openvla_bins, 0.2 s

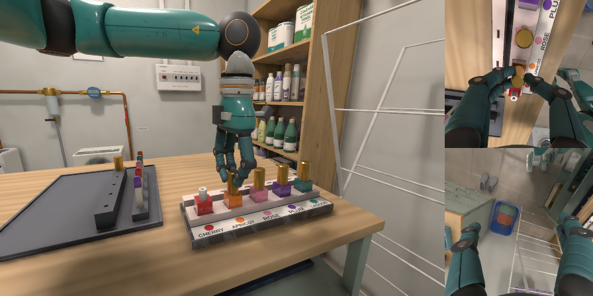R 347 -102 -160, 0 97 25, -70 -18 69, 126, tips 0 -75 146, 12 74 147, -12 74 147. L 22 53 361, -1 96 27, 45 24 -86, 12, tips 0 16 145, 12 -13 147, -12 -13 146. Base. Head 45 14. Camera 238, 0 -97 -25

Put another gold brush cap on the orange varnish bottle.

128 128 128 128 128 128 255 128 128 128 128 128 128 128 128 128 127 128 128 128 209 149 0 128 128 128 128 128 128 128 128 128 128 128 128 128 128
